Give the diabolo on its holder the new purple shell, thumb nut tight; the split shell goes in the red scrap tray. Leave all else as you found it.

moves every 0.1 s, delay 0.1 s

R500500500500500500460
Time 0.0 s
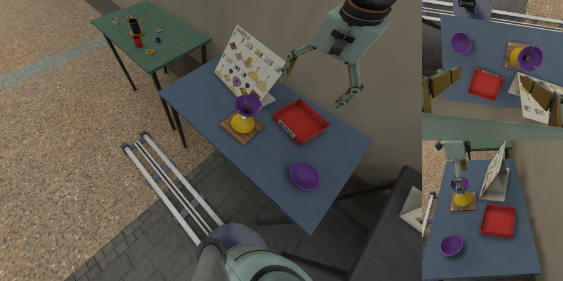C561 R585606362500600500431500573176e562447273

R494502504500500500460
R483505509500500500460
R472509516500500500460
R465511520500500500460
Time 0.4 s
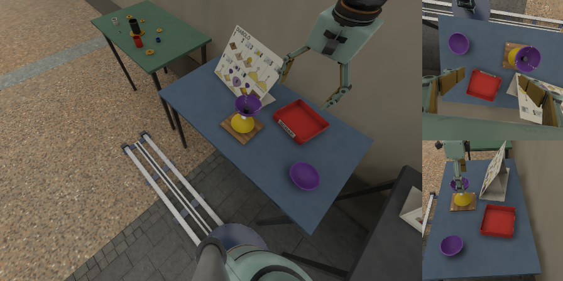C561 R578608365500600500431500573144e560449276

R460513522500500500460
R457515523501500500460
R457517523501500501460
R459521522501500502460
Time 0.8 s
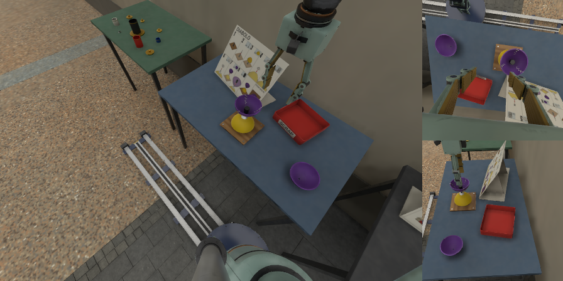C561 R560614375501600499432502573087e552453286

R462526521501500502460
R465531520501500501468
R473534515
R483534508
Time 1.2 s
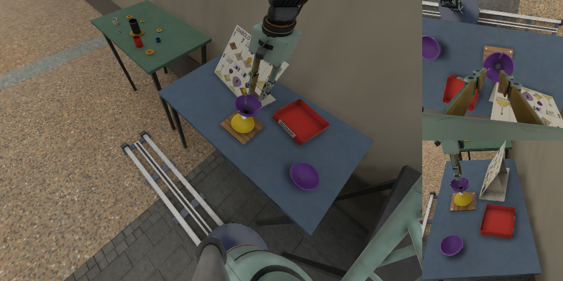C561 R546627383502600498432503573040e546461299

R492527504
R497521501
R500513499
hold
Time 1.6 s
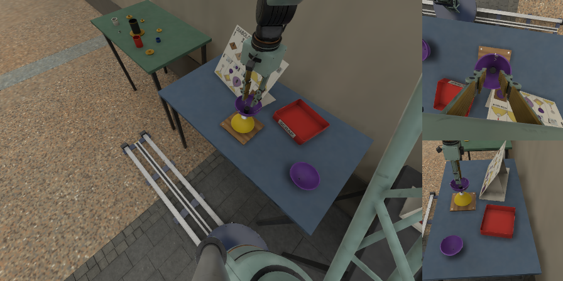C561 R544637384501600499432501573040e544465305

hold
hold
hold
R500510501
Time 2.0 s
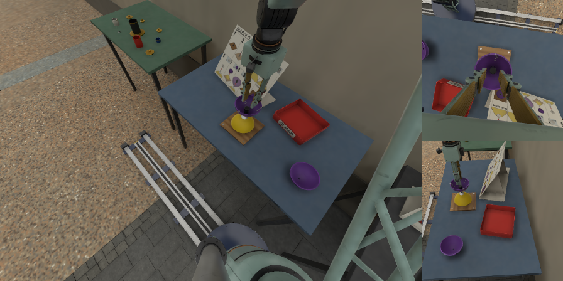C561 R544637384500600500432500573040e545465305

R499520501
R499525501
R500522499
R500516500
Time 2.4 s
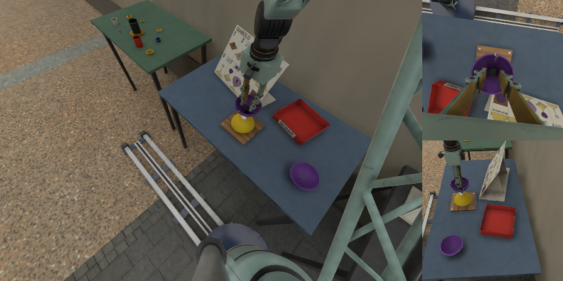C561 R543645384500600499432501573040e545469311

R500511500
R500505499
hold
R500500500
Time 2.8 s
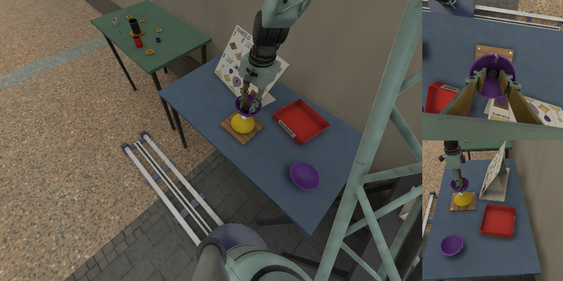C561 R544649384500600500432501573040e545470312

R500500500500500500460
hold
hold
hold
hold
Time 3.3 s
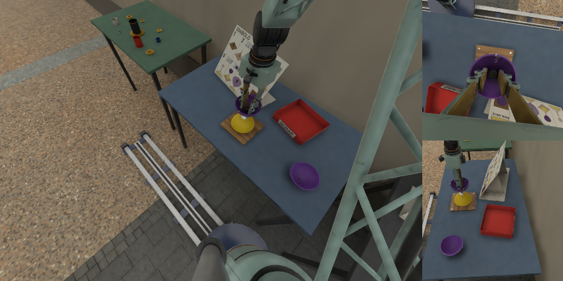C561 R543649384500600500432500573025e545470312

R500500500
R500500500500497500500
R500500500500483500500
R500500500500468500500
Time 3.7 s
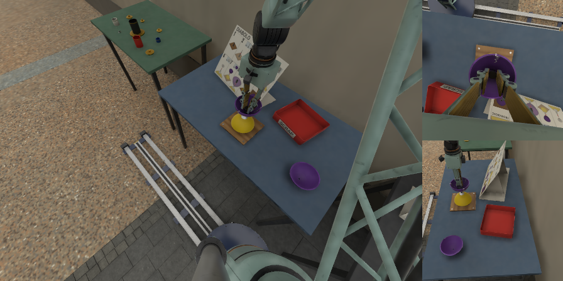C561 R543649384500600500429500570024e545471312

R500500500500460500500
R500500500500460500500
R500500500500460501500
R500500500500460501500
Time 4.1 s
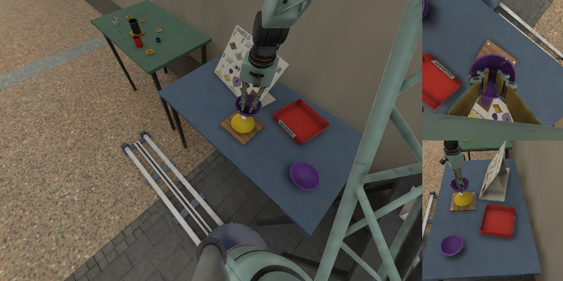C561 R543649384500600500402500520024e545470312

R500500500500460500500
R500500500500460500500
R500500500500460501500
R500500500500460501500
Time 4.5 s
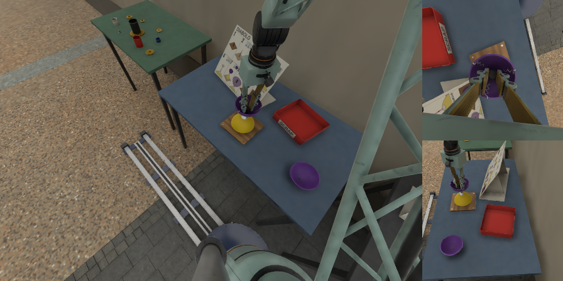C561 R544649384500600500408500461024e545470312

R500500500500460500500
R500500500500460500500
R500500500500460500500
R500500500500460500500
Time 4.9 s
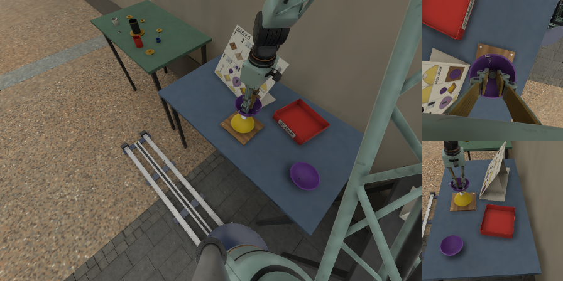C561 R544649384500600500447500415024e545470312

R500500500499460500500
R500500500500460500500
R500500500500460500500
R499500500500460500500
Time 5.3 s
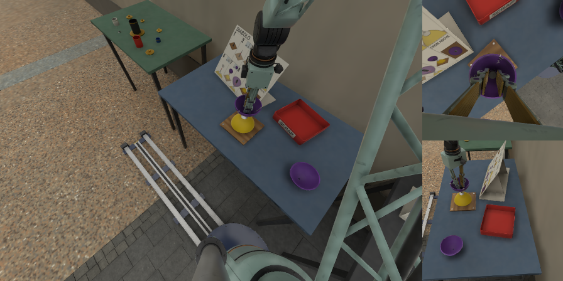C561 R544649384500600501504501400024e545470312

R500500500499460500500
R500500500500460500500
R500500500500460500500
R500500499500460500500
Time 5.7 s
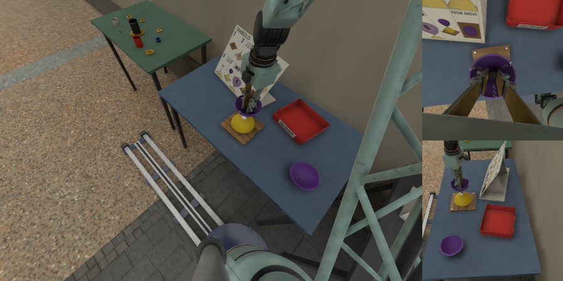C561 R544649384500600500560500420024e545470312

R500500500500460500500
R500500500500460500500
R500500500500461500500
R500500500500473500500
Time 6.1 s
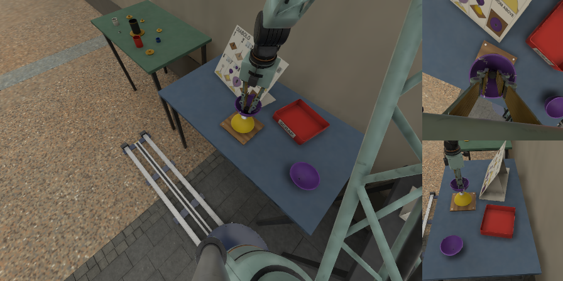C561 R544648384500600500595500468024e545470312

hold
hold
hold
R500500500500500500511
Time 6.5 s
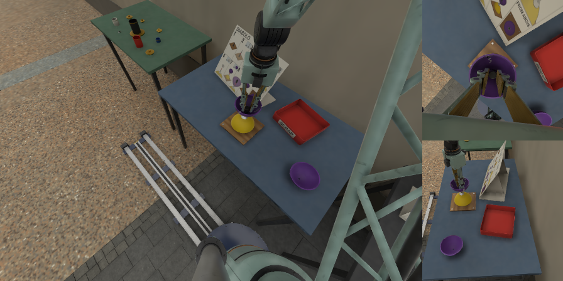C561 R544648384500600500599500483024e545470312

hold
hold
hold
R500500500500507500500
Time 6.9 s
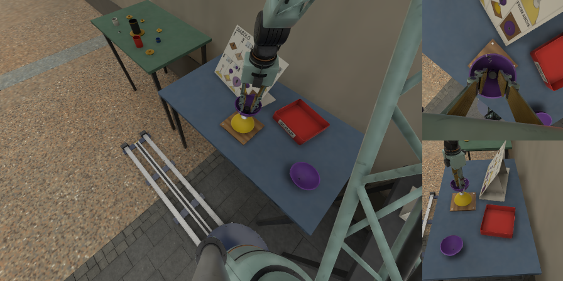C561 R544648384500600500599500484035e545470312

R500500500500522500500
R500500500500536500500
R500500500500542500500
R500500500500542500500
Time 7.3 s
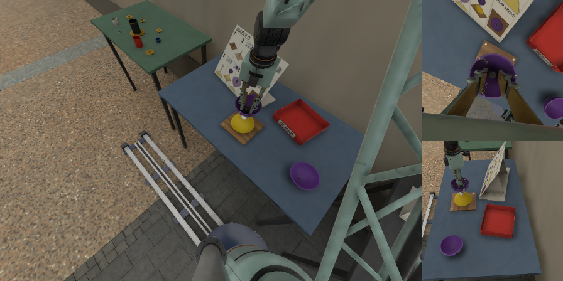C561 R544648384500600500581500442035e545470312

R500500500500541500500
R500500500499541500500
R500500500499542500500
R500500500500542500500
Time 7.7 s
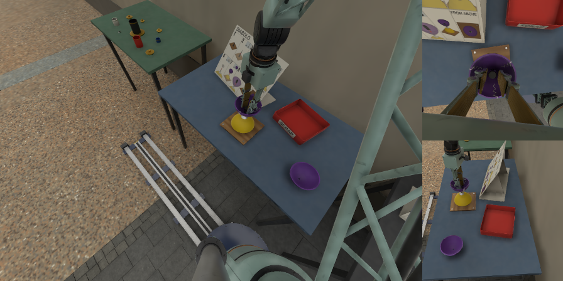C561 R544648384500600500539500408035e545470312

R500500499500542500500
R500500500500542500500
R500501500500541500500
R500500500500541500500
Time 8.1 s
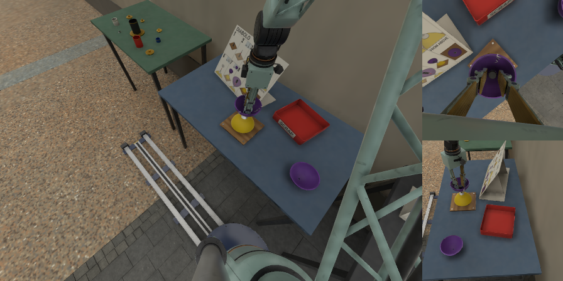C561 R544649384500600500470500405035e545470312

R500500500500542500500
R500500500500542500500
R500500500500541500500
R500500500500541500500
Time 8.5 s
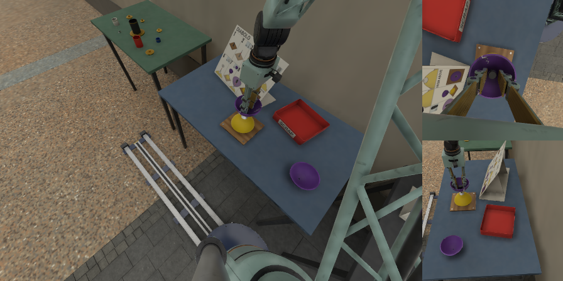C561 R544649384500600500420500440035e545470312

R500500500500541500500
R500500500500542500500
R500500500500542500500
R500500500500541500500
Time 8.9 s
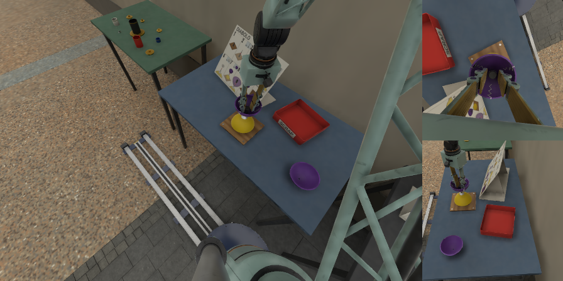C561 R544649384500600500400500499035e545470312

R500500500500541500500
R500500500500542500500
R500500500500542500500
R500500500500541500500
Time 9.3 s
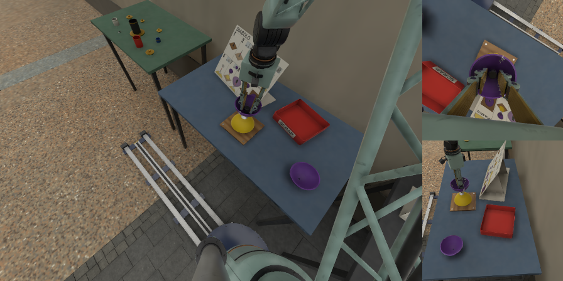C561 R544649384500600500418500558035e545470312

R500500500500541500500
R500500500500542501500
R500500500500542501500
R500500500500541500500
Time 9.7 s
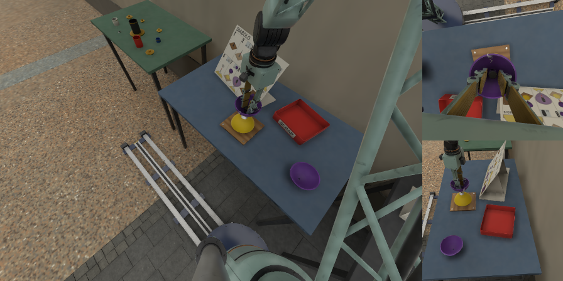C561 R544649384500600500468500595035e545470312

R499500500500541500500
R500500500500542500500
R500500500500542500500
R500500500500541500500
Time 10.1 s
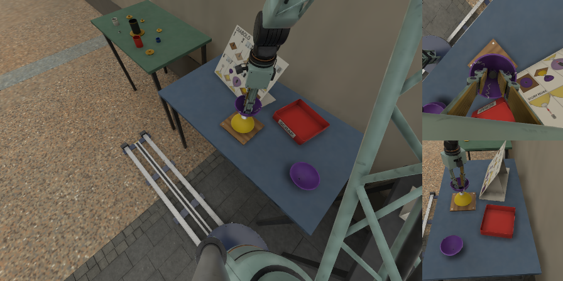C561 R543649384500600500529500596035e545470312

R500500500500541500500
R500500500500542500500
R500500500500542500500
R500500500500541500500
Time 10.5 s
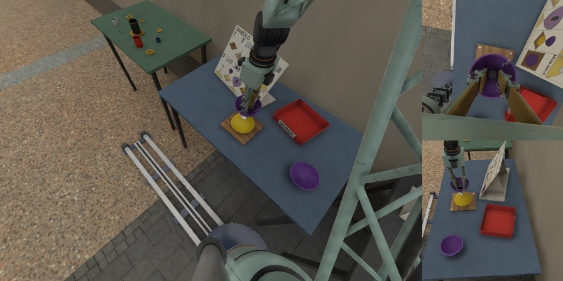C561 R544649384500600500580500560035e545470312

R500500500500541500500
R500500500500532500500
R500500500500516500500
hold
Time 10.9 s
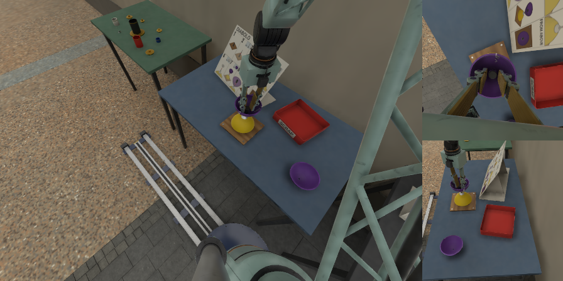C561 R544649384500600500598500519035e545470312

hold
R500500500500499500464
hold
hold
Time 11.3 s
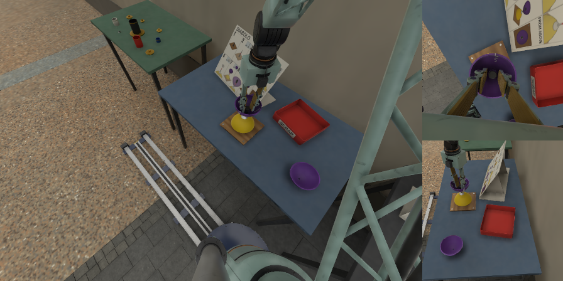C561 R544649384500600500598500520026e545470312

hold
hold
hold
R500500500500497500500
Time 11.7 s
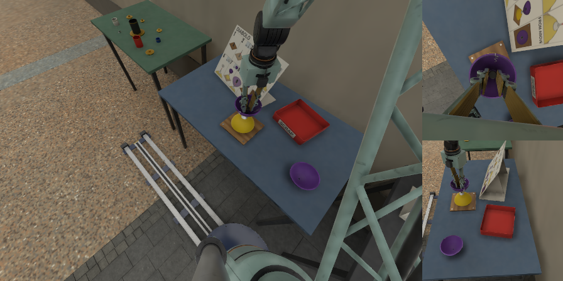C561 R544649384500600500598500520024e545470312

R500500500500483500500
R500500500500467500500
R500500500500459500500
R500500500500459500500
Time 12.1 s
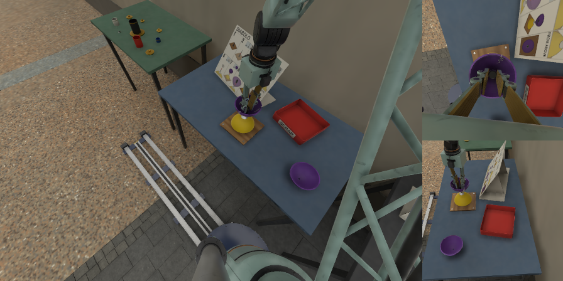C561 R544649384500600500582500557024e545470312

R500500500500459500500
R500500500500458500500
R500500500500458500500
R500500500500459500500
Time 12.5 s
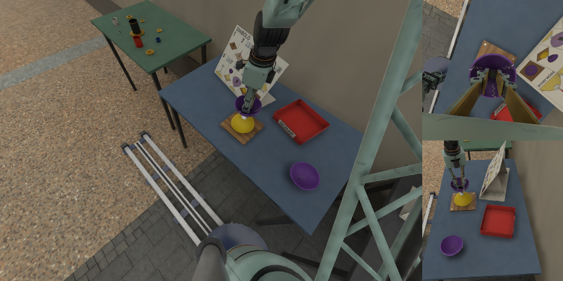C561 R544649384500600500533500594024e545470312

R500500500500459500500
R500500500500458500500
R499500500500458500500
R499500500500458500500
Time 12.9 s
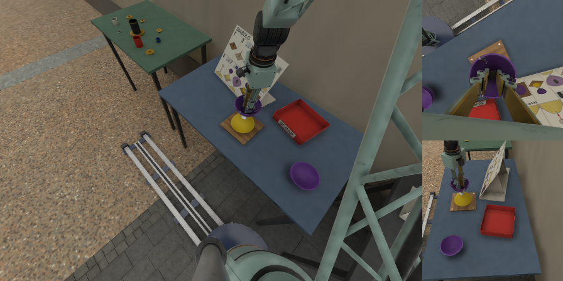C561 R544649384500600500471500596024e545470312

R500500500500459500500
R500500500500459500500
R500500500500458500500
R500500500500458500500
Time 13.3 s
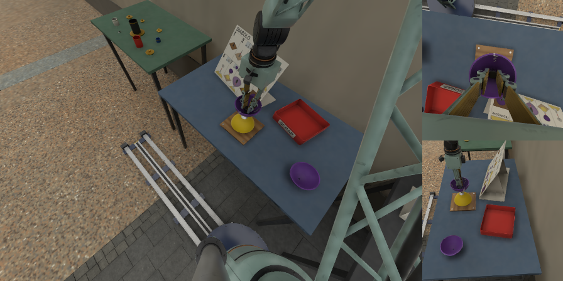C561 R544648384500600500421500561024e545470312

R500500500500459500500
R500500500500459500500
R500500500500458500500
R500500500500458500500
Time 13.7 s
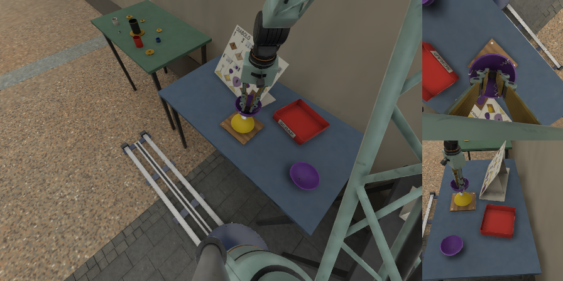C561 R544648384500600500400500503024e545470312

R500500500500458500500
R500500500500458500500
R500500500500459500500
R500500500500459500500
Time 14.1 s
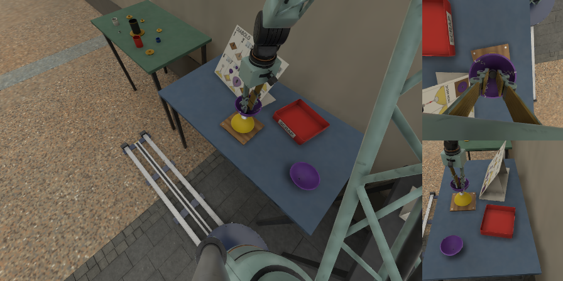C561 R544648384500600500417500444024e545470312

R500501500500458500500
R500501500500458500500
R500501500500459500500
R500501500500459500500
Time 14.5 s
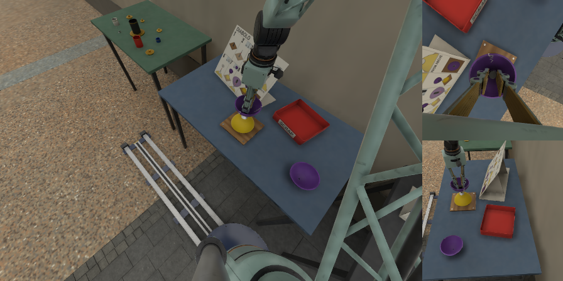C561 R543648384500600500466500406024e545470312

R500501500500458500500
R500501500500458500500
R500501500500458500500
R500501500500459500500
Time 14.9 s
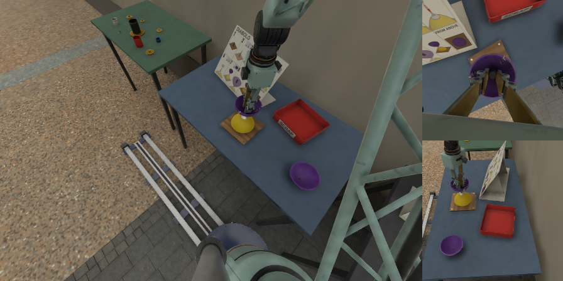C561 R543648384500600500528500404024e545470312

R500501500500459500500
R500501500500458500500
R500501500500458500500
R500501500500458500500
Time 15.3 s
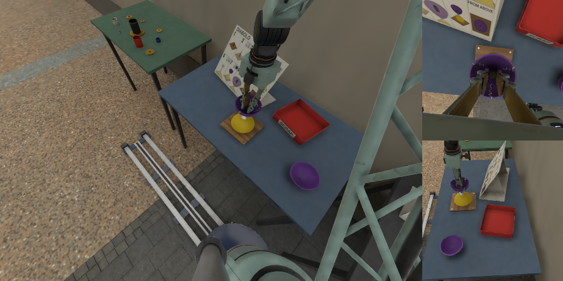C561 R543648384500600500579500438024e545470312

R500501500500459500500
R500501500500464500500
R500501500500479500500
hold
